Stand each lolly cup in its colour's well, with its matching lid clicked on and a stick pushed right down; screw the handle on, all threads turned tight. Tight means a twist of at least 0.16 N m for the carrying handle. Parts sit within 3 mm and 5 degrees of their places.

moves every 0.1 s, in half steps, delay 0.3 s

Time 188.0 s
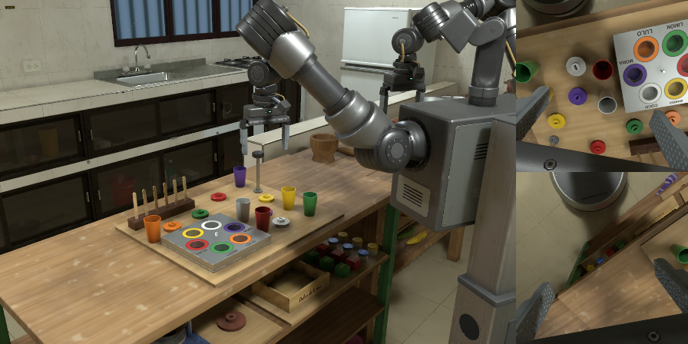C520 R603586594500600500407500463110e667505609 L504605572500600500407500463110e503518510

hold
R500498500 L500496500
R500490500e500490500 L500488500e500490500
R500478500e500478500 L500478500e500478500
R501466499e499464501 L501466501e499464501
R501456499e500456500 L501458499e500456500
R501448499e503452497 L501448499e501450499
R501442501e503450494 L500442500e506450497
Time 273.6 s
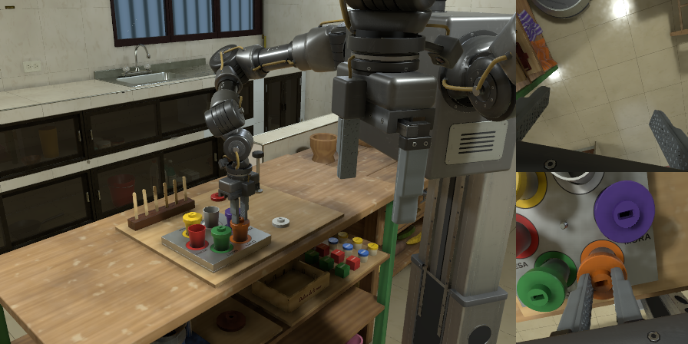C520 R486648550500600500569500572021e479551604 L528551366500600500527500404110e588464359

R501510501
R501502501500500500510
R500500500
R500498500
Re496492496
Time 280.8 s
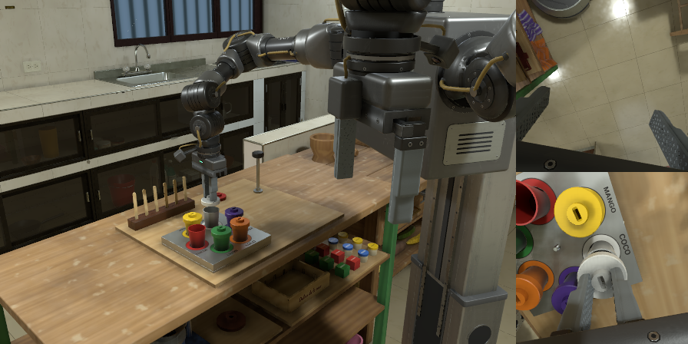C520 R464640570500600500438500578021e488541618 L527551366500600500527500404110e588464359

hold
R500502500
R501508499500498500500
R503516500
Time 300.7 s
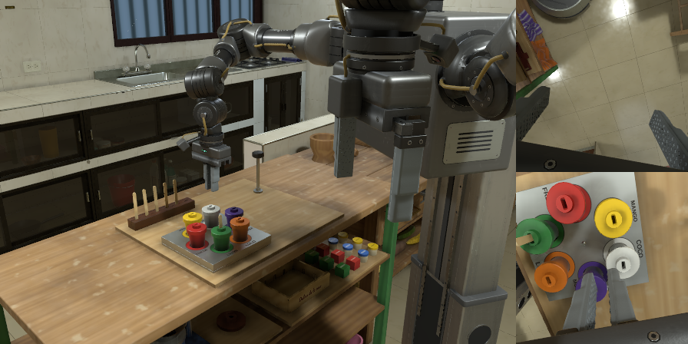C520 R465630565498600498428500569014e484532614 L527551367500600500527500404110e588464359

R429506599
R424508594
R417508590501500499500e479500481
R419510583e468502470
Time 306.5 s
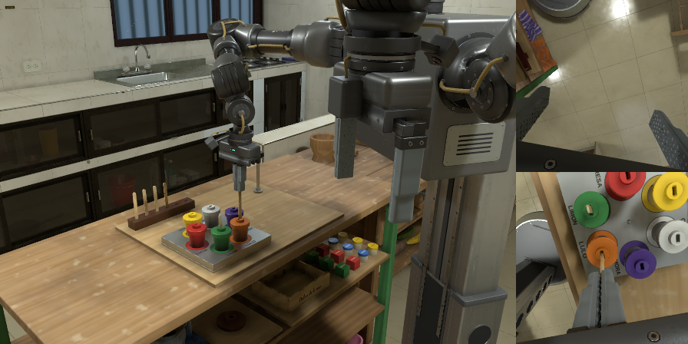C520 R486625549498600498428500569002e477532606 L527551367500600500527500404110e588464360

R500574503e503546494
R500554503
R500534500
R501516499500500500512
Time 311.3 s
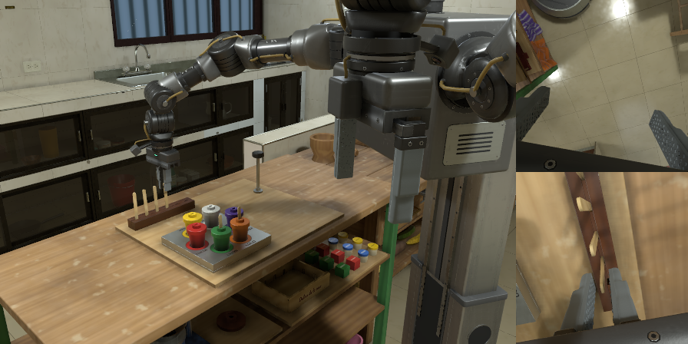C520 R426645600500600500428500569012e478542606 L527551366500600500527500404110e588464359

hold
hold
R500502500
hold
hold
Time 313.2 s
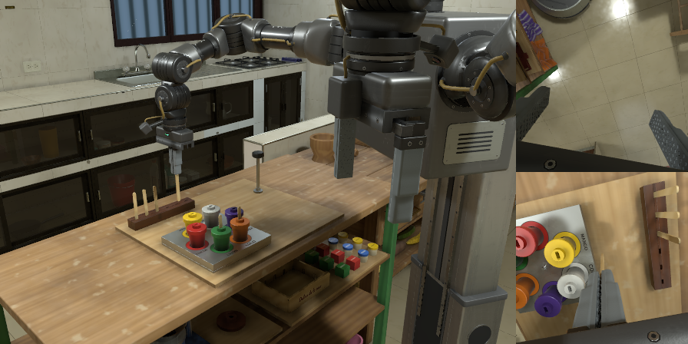C520 R442621570498600498427500568002e482528611 L527551367500600500527500404110e588464359

R546508415
R534516438
R519514468
R506506489497500500500
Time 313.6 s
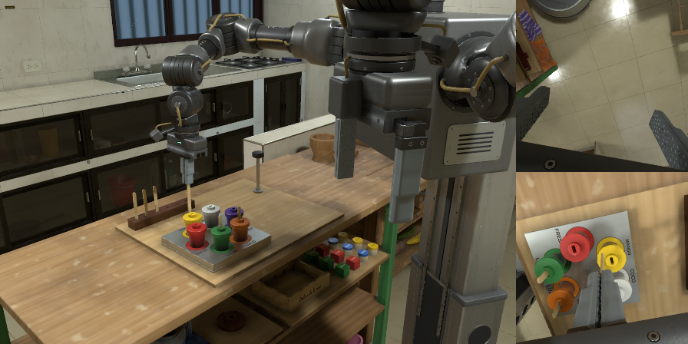C520 R451620552497600498426499568002e475528602 L527551366500600500527500404110e588464359

R500500500
hold
hold
R500502500
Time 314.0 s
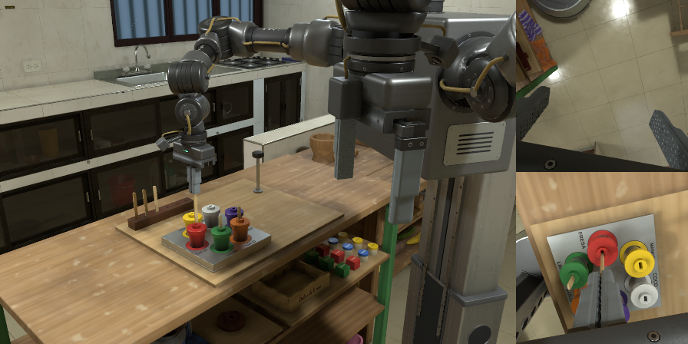C520 R457622541498600498426500568002e472529596 L527551366500600500527500404110e588464359

R500504500501502499500
R500508500
R500512500
R500520500
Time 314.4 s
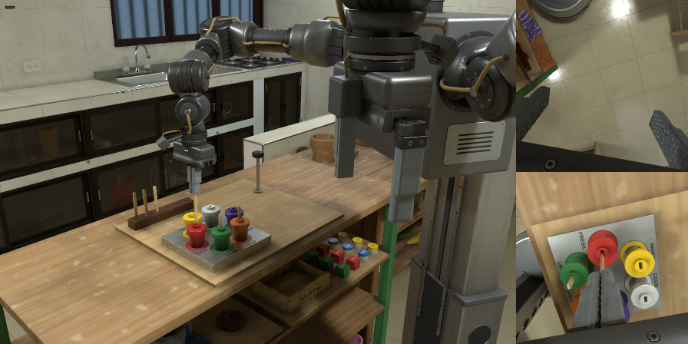C520 R457622541497600497426500568002e472530597 L527551367500600500527500404110e588464359

R500530500
R501552501
R500574500e496542487
R500578500e497544489
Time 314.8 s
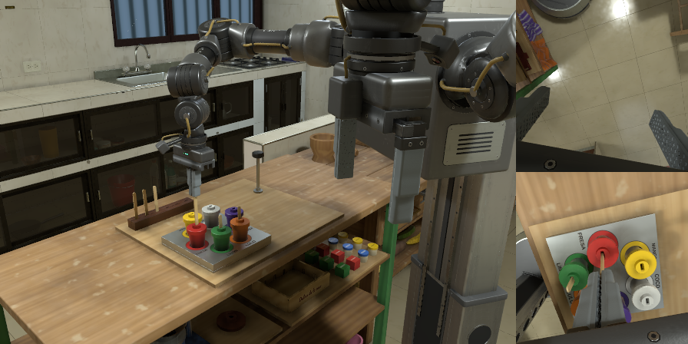C520 R457625541498600498427500568002e471531596 L527551366500600500527500404110e588464359

R500568500e499540490
R501544501e500526494
R500522500499500501512
R500506500
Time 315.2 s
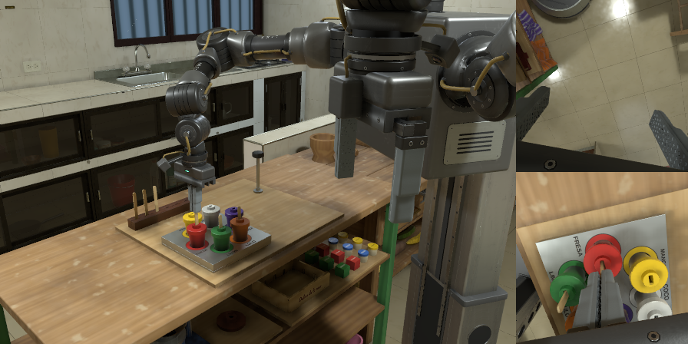C520 R457636541498600498427500568002e471538594 L527551366500600500527500404110e588464359

hold
hold
hold
hold
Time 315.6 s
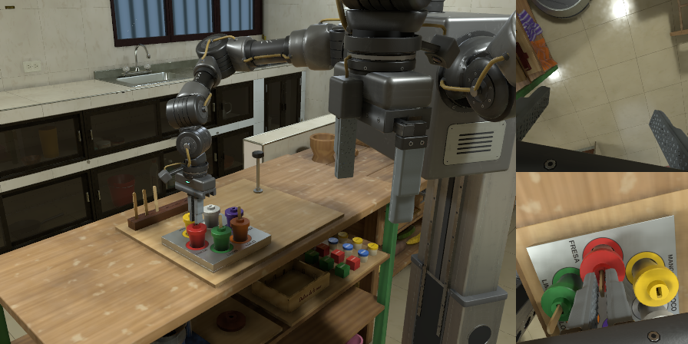C520 R457644541498600497427500568014e471542593 L527551366500600500527500404110e588464359

hold
hold
hold
R500474500
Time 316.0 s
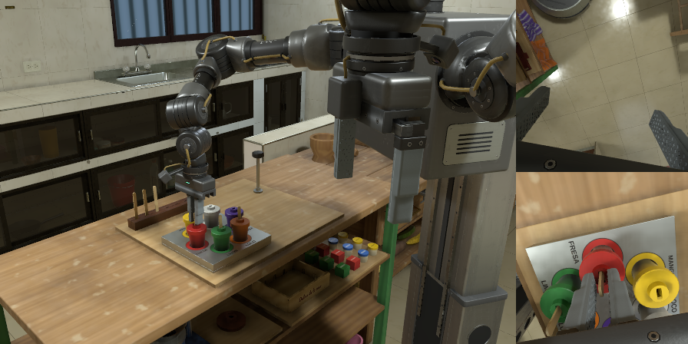C520 R457644541498600497427500568014e471542593 L527551366500600500527500404110e588464359

R497448503
R489430514
R479436532
R463454556501500499500
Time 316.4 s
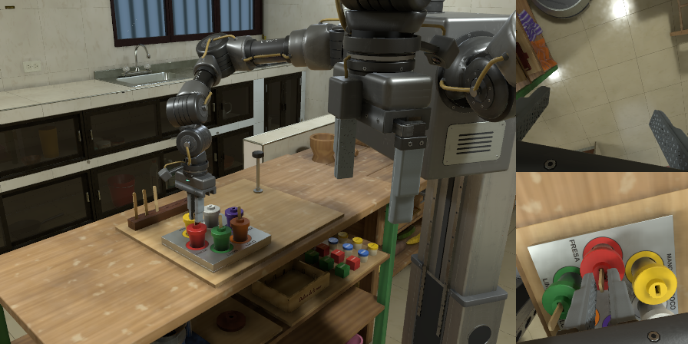C520 R457641541498600497427500568014e471541593 L527551366500600500527500404110e588464359

R446476579503502497503
R436494591
R434504593e515490530
R434506590
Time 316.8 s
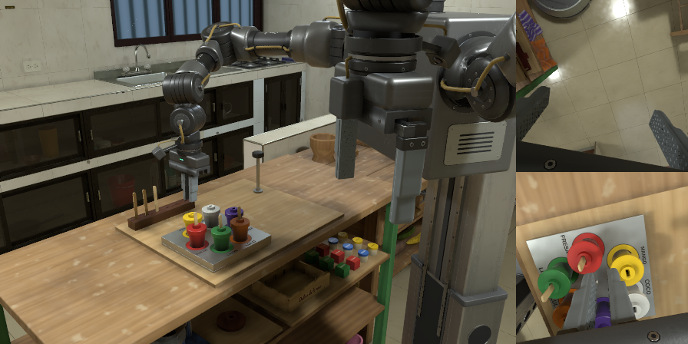C520 R452630548498600498427500568014e473534599 L527551366500600500527500404110e588464359

R434506590503500500500
R437506590
R437508590503500500500
R437510590
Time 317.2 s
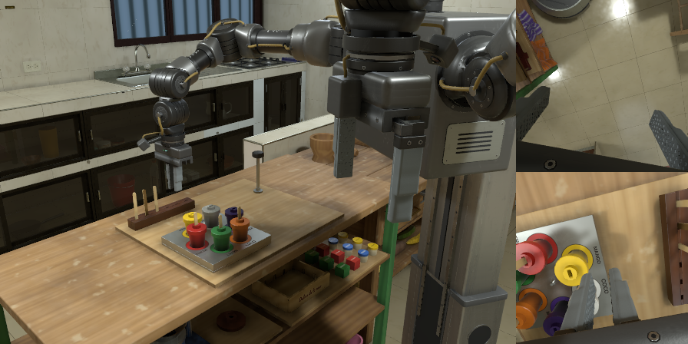C520 R439630567499600498428501569017e477532606 L527551367500600500527500404110e588464359

R439512586503500500500
R450518572
R463520551
R481516527
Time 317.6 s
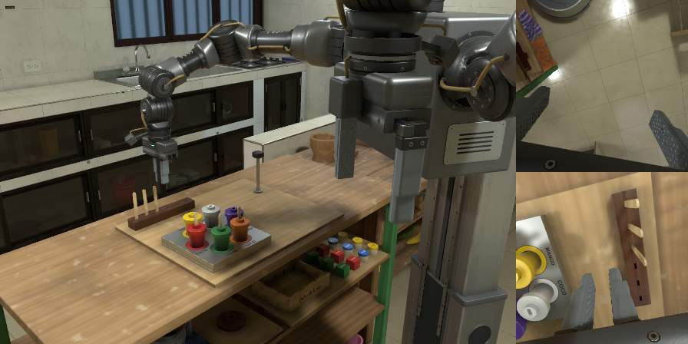C520 R426632585500600499428500569017e477533605 L527551366500600500527500404110e588464359

hold
hold
hold
R500500500
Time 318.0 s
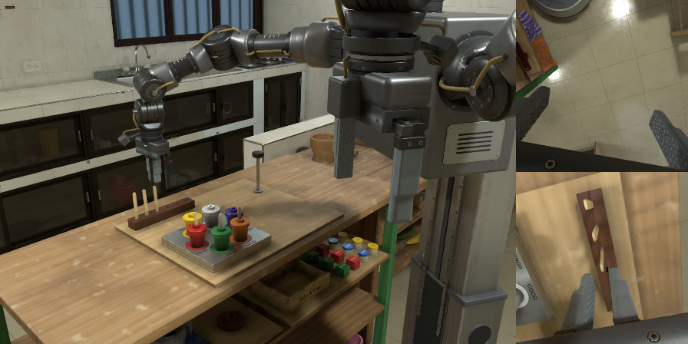C520 R420635594500600500427500569017e474536601 L527551366500600500527500404110e588464359

R499502499
R496506496
R494520494
R497538497
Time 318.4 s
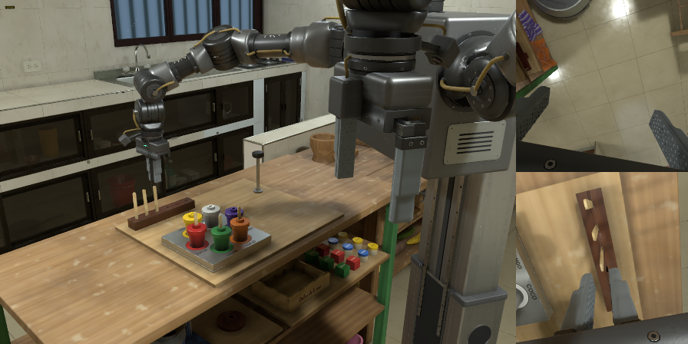C520 R420635594500600500428500569017e474537601 L527551366500600500527500404110e588464359

R500548500
R501544501
R500532500500500500483
R500518500
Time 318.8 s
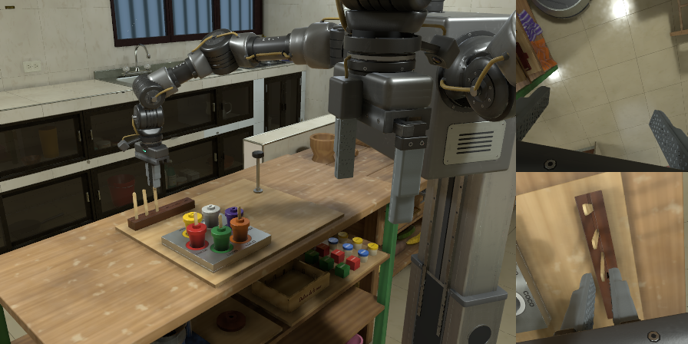C520 R419640593500600500428500569017e473539599 L527551366500600500527500404110e588464359

hold
hold
hold
R500500500
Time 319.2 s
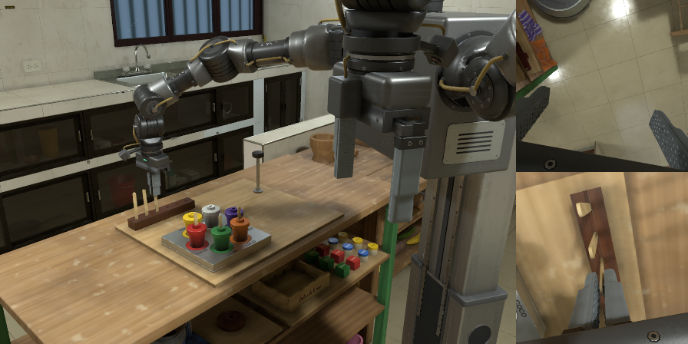C520 R419646593500600500428500569002e473544596 L527551367500600500527500404110e588464359

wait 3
R500470500
R503438497
R517412492
R540408483499502499500
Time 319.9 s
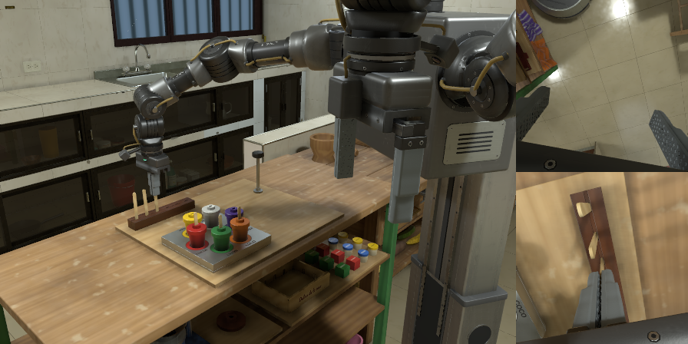C520 R419646593500600500428500569002e473544596 L527551366500600500527500404110e588464359

R568422472
R591446464497500500500e550460571 Le501500501
R605468458
R609480454
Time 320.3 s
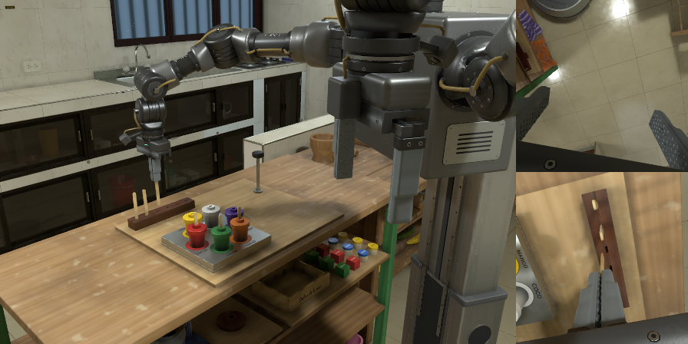C520 R422631592499600500428499569002e476534604 L527551366500600500527500404110e588464359

R608486453
R609486451499500499500
R611486453497500500500
R612486451
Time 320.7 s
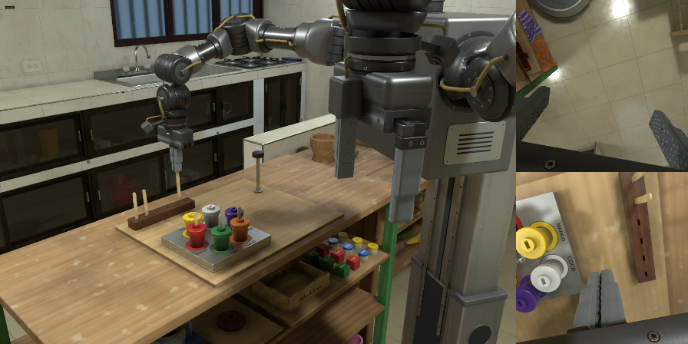C520 R442623584499600499428499569002e487528617 L527551367500600500527500404110e588464359

R611490453e513496513
R606498454e499496499
R587514462499500499500
R561526474
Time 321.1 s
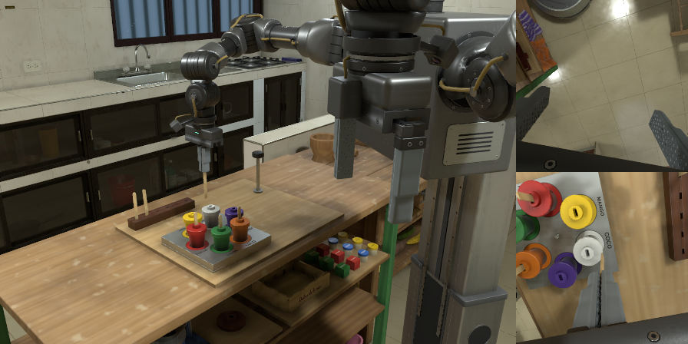C520 R463620574498600498428499569002e493528623 L527551366500600500527500404110e588464359

R531522486
hold
hold
hold
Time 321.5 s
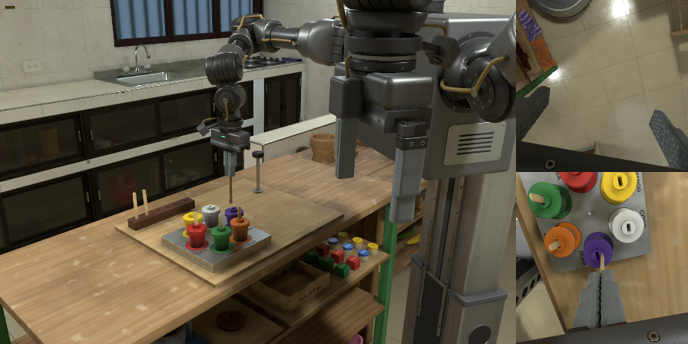C520 R480622567498600498428500569002e492529623 L527551366500600500527500404110e588464360

hold
R500502500
R499504501
R500508503
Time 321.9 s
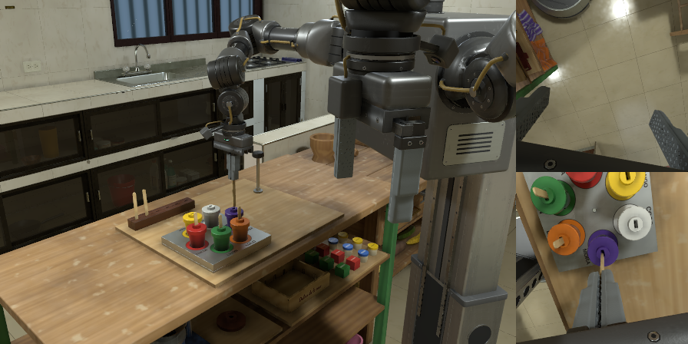C520 R481623566498600498428500569002e492530622 L527551367500600500527500404110e588464360

R501512501
R501520501
R500530500
R500552500
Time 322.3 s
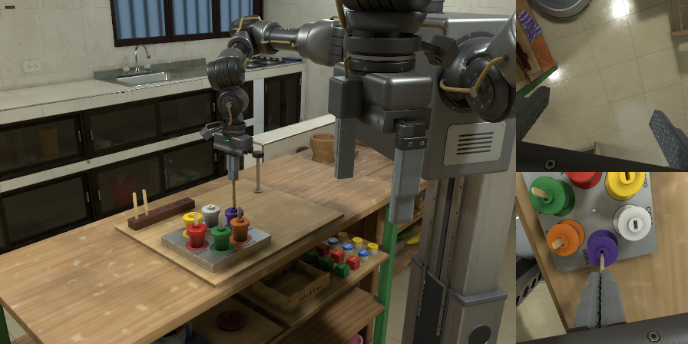C520 R481624566498600498428500569002e492530622 L527551366500600500527500404110e588464360

R500574500
R500578500
R500566500
R500542500
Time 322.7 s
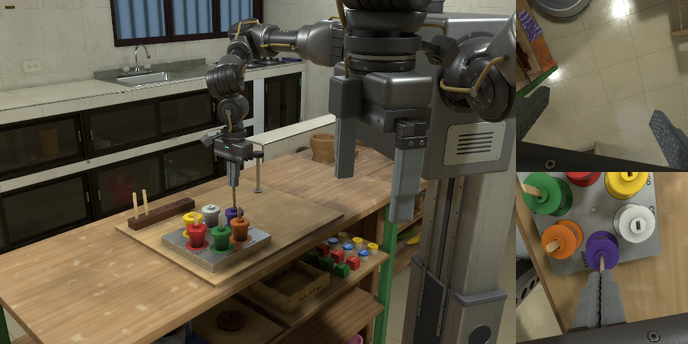C520 R481630566498600498428500569002e491534622 L527551366500600500527500404110e588464360

R500522500500500503512
R501508499
hold
hold
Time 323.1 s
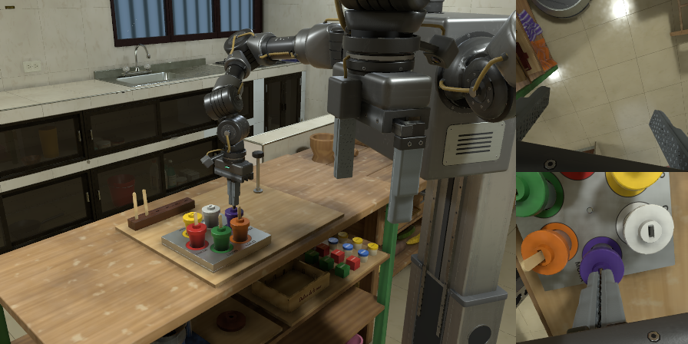C520 R481643566498600498428500569002e489541619 L527551367500600500527500404110e588464359

hold
hold
hold
hold
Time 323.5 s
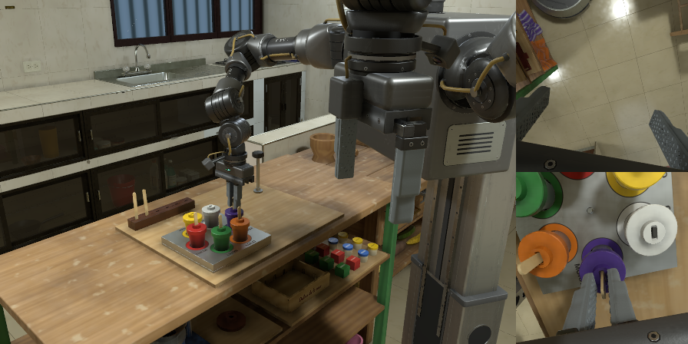C520 R481644566497600498428499569014e489542619 L527551366500600500527500404110e588464359

R500470500
R496438501e507464513
R479418507e510450513
R457420514e510450513
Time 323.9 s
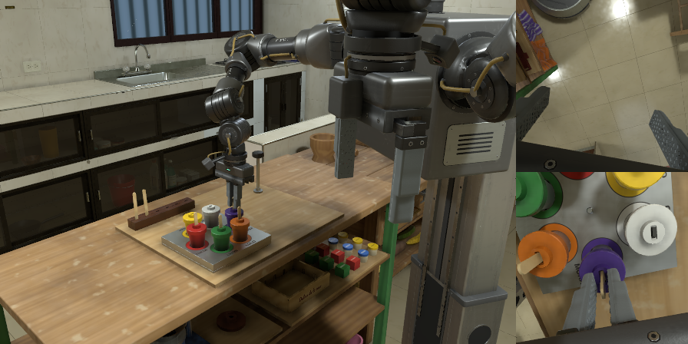C520 R481644566497600498428499569014e489542619 L527551366500600500527500404110e588464360

R426444522501500499500
R401474528503500497503
R385496532
R382508535
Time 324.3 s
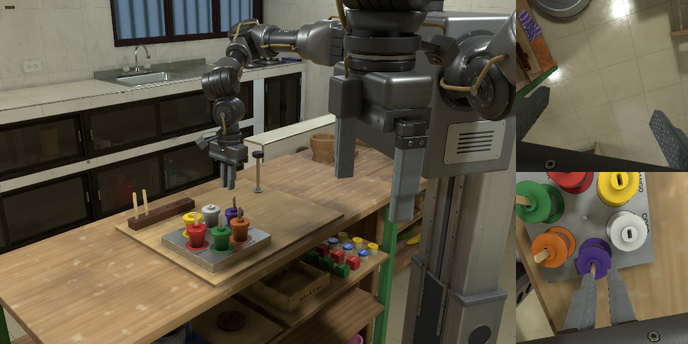C520 R476629568497600498428499569014e491533622 L527551366500600500527500404110e588464359

R384512536
R384512536501500499500
R385512535e452500446
R384512533
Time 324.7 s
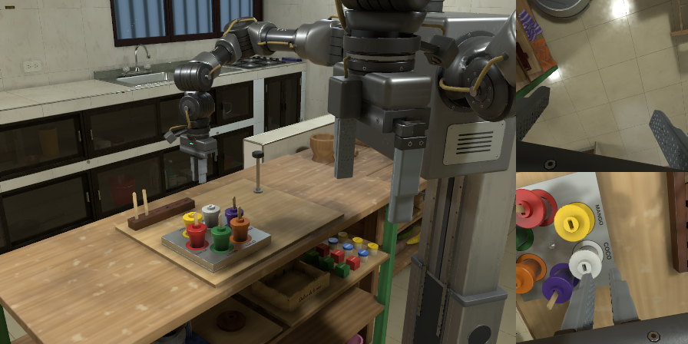C520 R456628574499600499428500569017e488531619 L527551366500600500527500404110e588464359

R385514535
R389520533503500500500
R409524528
R432526519
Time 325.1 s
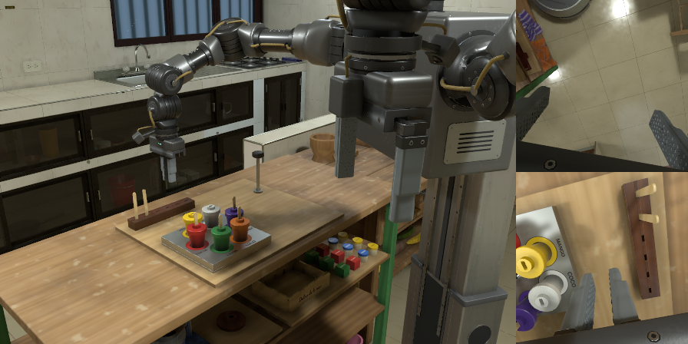C520 R431630582500600499428501569017e480532609 L527551366500600500527500404110e588464359

R463518511
hold
R499500501
hold
